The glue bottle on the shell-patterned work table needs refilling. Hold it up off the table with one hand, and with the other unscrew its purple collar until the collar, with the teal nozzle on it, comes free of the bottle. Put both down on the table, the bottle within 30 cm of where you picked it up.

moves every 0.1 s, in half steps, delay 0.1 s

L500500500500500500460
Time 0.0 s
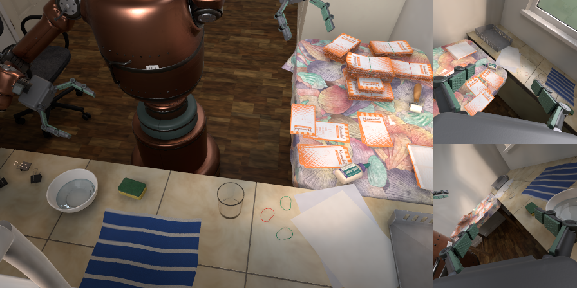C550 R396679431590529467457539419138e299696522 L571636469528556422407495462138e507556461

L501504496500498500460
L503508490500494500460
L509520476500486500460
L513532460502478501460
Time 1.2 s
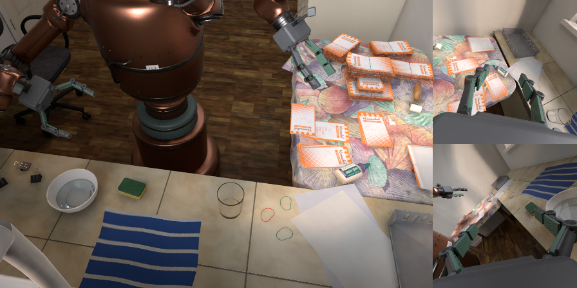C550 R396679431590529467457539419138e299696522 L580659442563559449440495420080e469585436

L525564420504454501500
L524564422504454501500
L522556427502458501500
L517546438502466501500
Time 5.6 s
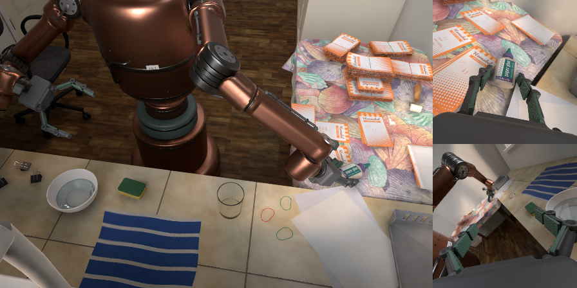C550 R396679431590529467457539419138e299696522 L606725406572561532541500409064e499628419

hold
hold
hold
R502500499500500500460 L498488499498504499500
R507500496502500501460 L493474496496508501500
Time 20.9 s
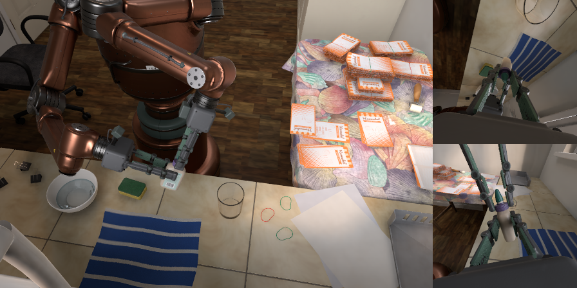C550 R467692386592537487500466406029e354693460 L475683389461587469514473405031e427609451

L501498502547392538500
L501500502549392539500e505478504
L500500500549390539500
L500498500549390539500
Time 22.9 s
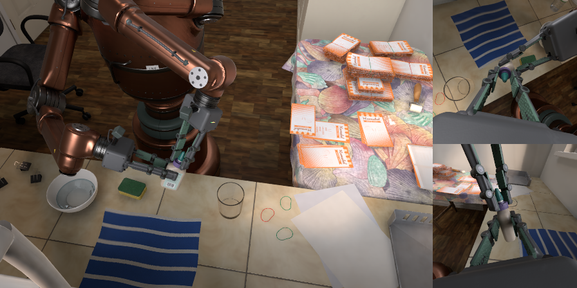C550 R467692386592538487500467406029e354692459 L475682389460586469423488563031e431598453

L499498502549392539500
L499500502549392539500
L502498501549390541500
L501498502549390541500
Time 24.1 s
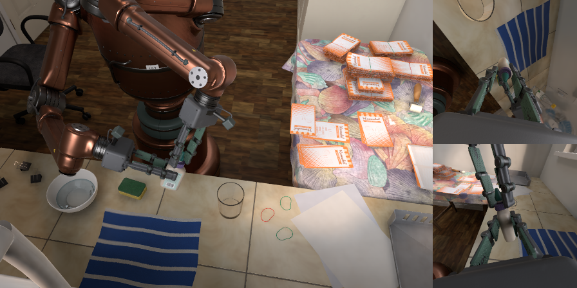C550 R467692386592537487500466406029e354692460 L475682390461587469435450443041e432595453

L499498502451610461500e494512498
L500498500451610461500
L500500500449610459500
L500500500449610459500e494514498
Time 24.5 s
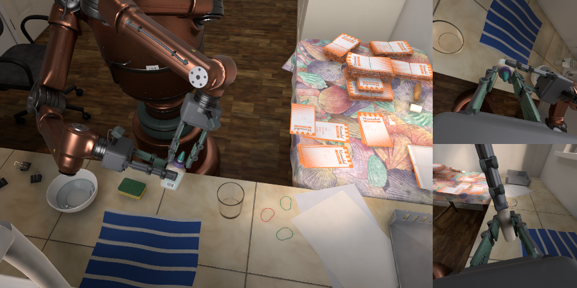C550 R467692386592537487500466406029e354693459 L475682390460587469408462510041e431597453

L499500502449610461500
L502498501451610461500
L502500501451610459500
L500500500451610459500e492520498
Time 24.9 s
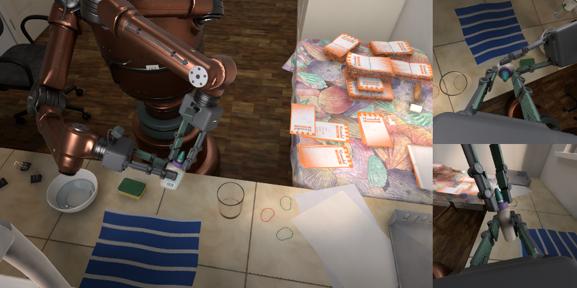C550 R467692386592537487500466406029e354692460 L475682390461586469433496575041e430600452

L499500502451610459500
L499498502451612461500
L500498500451612461500e495516496
L500500500451612461500
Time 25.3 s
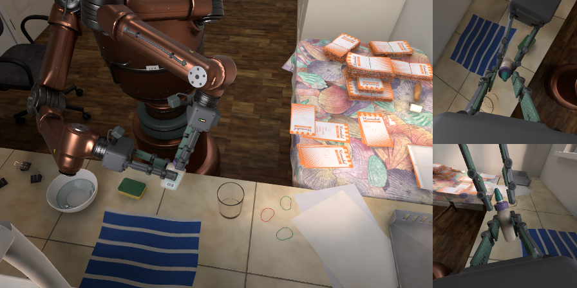C550 R467692386592537487500466406029e354693459 L475682390461587469499533594041e428604452

L500500500449610461500
L499500502449610459500e492524498
L500500500449610459500
L499498502451610459500
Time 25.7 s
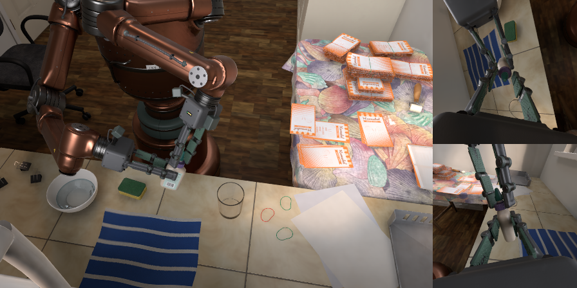C550 R467692386592537487500466406029e354692460 L475682390460586469565550557041e427608451

L502498501451610461500e497520495
L499500502451610461500
L500500500451610459500e502496501
L499500502451610459500e499494502
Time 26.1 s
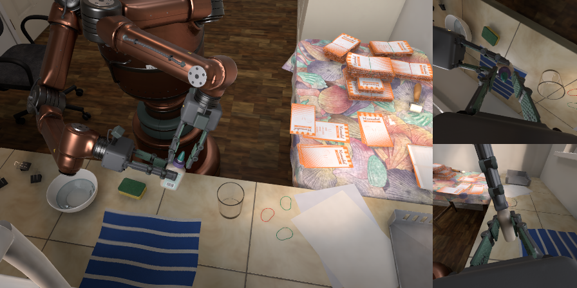C550 R467691386592537487500466406029e354692460 L476682389460586469592537486041e426612451

L500498500453604462500
L501500502468574474500
L500498500483536487500
L499498502495510496500
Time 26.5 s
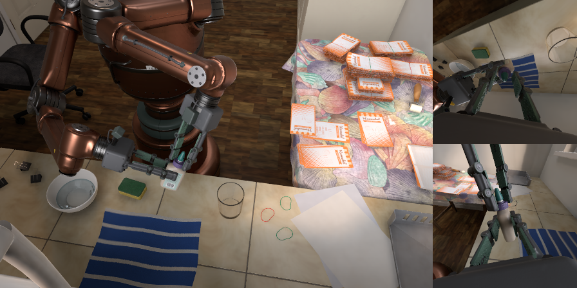C550 R467692386592537487500467406029e354693460 L475682390461587469568505427041e426613451

L499500502498500499481
L500500500500500500500
hold
hold
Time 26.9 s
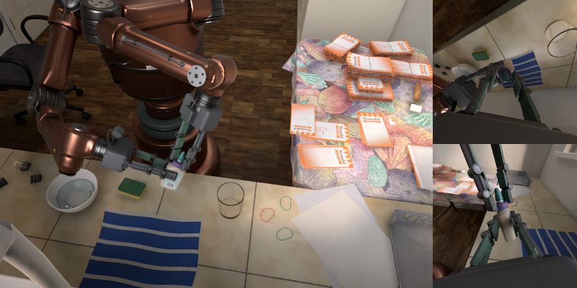C550 R467692386592537487500466406029e354692459 L475682390461587469565502424037e426613451

hold
hold
hold
hold
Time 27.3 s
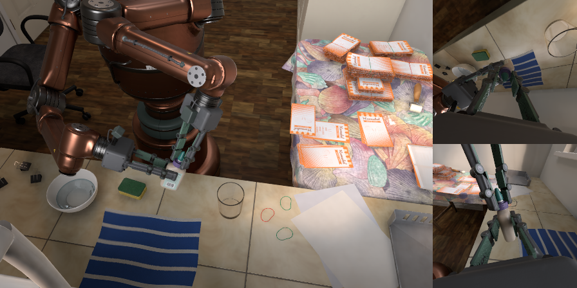C550 R467692386592537487500467406029e354692459 L475682390461587469565503424031e426613451

hold
hold
L499498502517462513500e503482503
L501498502534422528500
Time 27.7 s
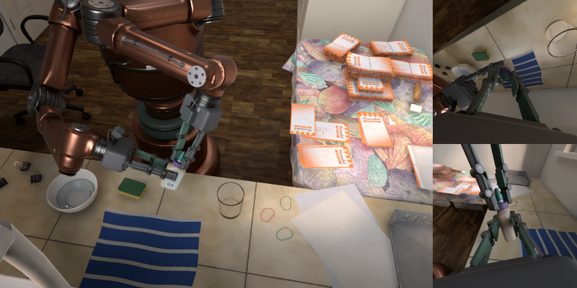C550 R467692386592537487500467406029e354692459 L475682390461587469566503425031e426613451

L501498502547396538500
L502498501549390541500
L500498500549390541500e508476502
L500498500549390539500
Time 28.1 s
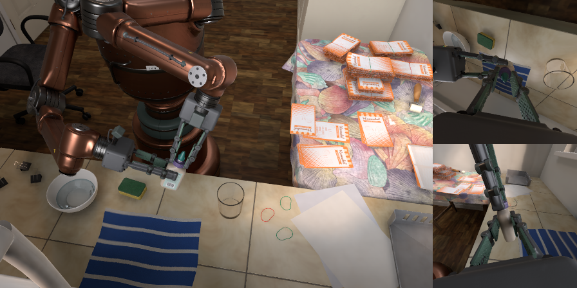C550 R467692386592537487500466406029e354693459 L475682390460586469592539491031e427608451

L502498501549390539500
L502498501549390541500e508476502
L502498501549390541500
L502498501549390541500
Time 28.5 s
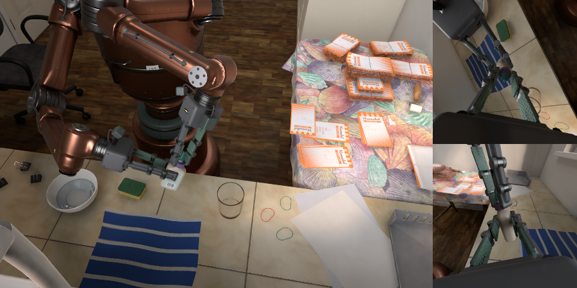C550 R467692386592537487500466406029e354692459 L475682390460587469568550553031e428605452

L501498502549388541500e507478504
L502500501549388539500
L502498501549390539500
L502498501549390541500e508480502
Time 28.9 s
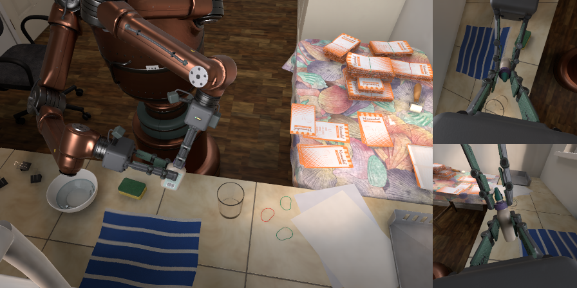C550 R467692386592537487500466406029e354693459 L475682390461587469495531595031e429601452

L502498501549388541500
L501498502549388541500
L501498502549390539500e507482504
L501498502549390539500
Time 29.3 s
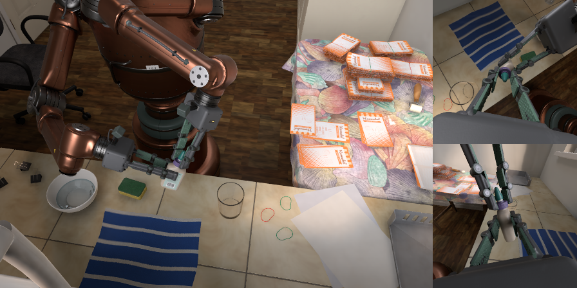C550 R467692386592537487500466406029e354692459 L476681390460586469437499577031e430598453

L502498501551390539500e496508499
L502498501551388541500
L502498501549390541500
L501498502549390539500
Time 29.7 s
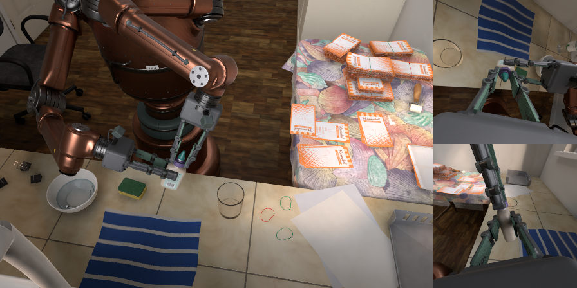C550 R467692386592537487500467406029e354692459 L476681390460586469408463515031e431598453

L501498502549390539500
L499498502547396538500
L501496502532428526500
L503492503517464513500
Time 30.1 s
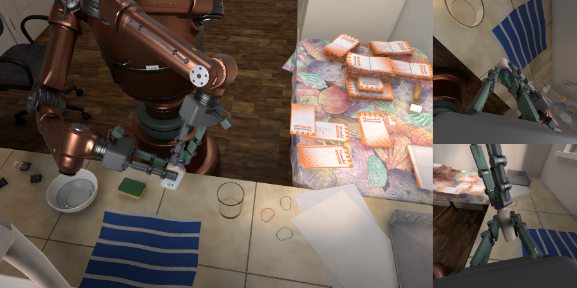C550 R467692386592537487500466406029e354692459 L476681390460586469433450446031e431597453

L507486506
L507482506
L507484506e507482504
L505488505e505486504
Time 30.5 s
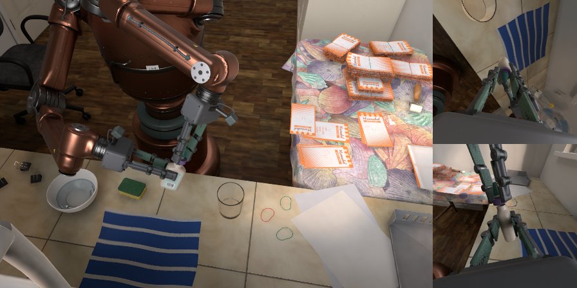C550 R467692386592537487500466406029e354693459 L477679391461587469440450438031e432595453

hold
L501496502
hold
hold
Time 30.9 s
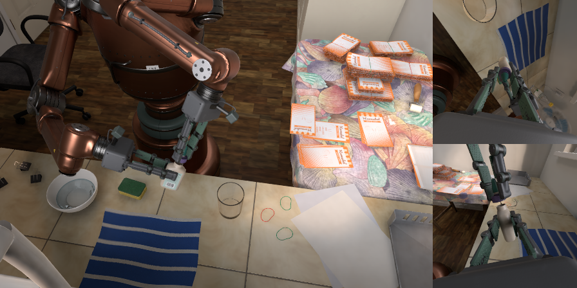C550 R467692386592537487500466406029e354693459 L477678391461587469439450438032e432593454

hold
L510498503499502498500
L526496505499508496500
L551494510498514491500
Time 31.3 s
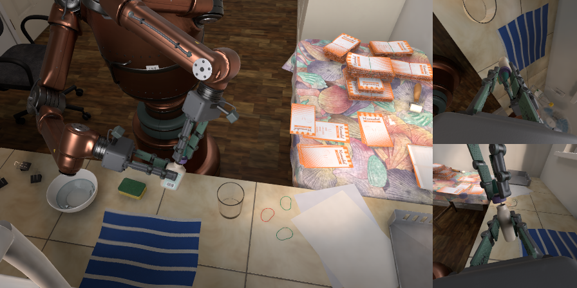C550 R467692386592537487500466406029e354693459 L478678391461587469439451438032e433593454

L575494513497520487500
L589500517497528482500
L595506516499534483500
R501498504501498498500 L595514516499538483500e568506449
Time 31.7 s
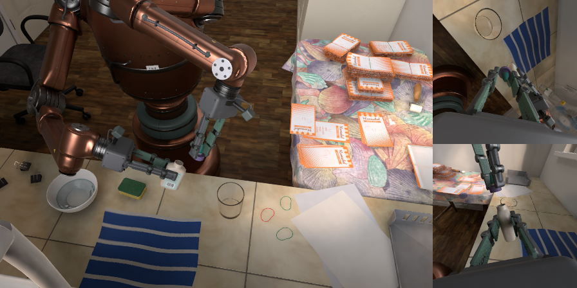C550 R467692386592537487500466406029e354692459 L491677393464589473427455449031e439593448

R502496509500494494500 L597520517500540484500e568508450
R505492520501486488500 L599524517501542482500e569512453
R506492529500480484500 L601524518501542482500
R510490538502474480500 L603524516501542482500
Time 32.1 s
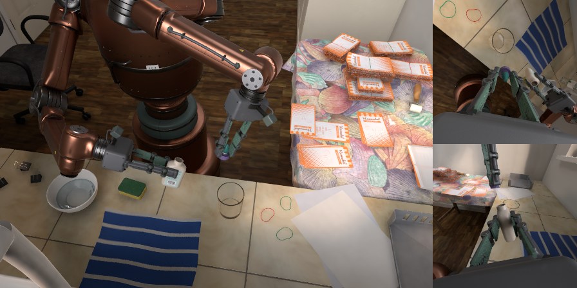C550 R467691388594533492503467406029e355694460 L509681396468593482412464470031e451594439

R512486545501470475500 L603526518501542482500
R514484547501468473500 L603526518499540481500e562526465
R512484547501468473500 L601524518499540481500e560520471
R510486544503470474500 L601524518501540482500
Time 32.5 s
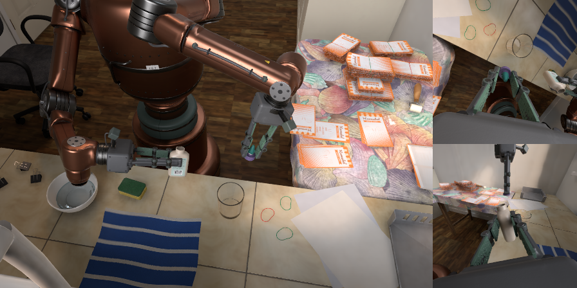C550 R470689396598519510516466407029e361698462 L528685399474596490404474494031e463599431

R508486538502474478500 L601524518501542482500
R506490529500482484500 L603524518501542482500
R503492518501488490500 L603524518499542481500e560528477
L601524516499542481500e559522483
